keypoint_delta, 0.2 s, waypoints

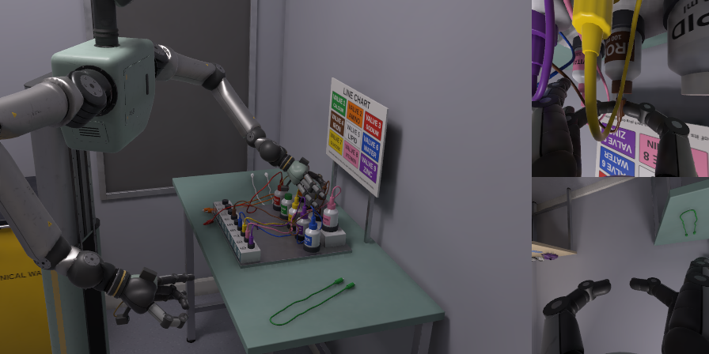R -145 766 1058, 88 47 6, -7 1 100, 24, tips 0 -22 129, 23 99 132, 0 20 131, -23 102 129. L 229 827 1869, 82 50 -27, 33 -3 94, 6, tips 0 13 130, 23 -77 145, 0 -11 132, -23 -78 145. Base. Camera 993, 1 39 92, 100 -3 0

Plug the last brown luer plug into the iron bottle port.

R500500500499500505500499496t500500500i500504496m500500500r500499500 L493504502497504496501503507t500482487i500499500m500527477r500500500 B500500500
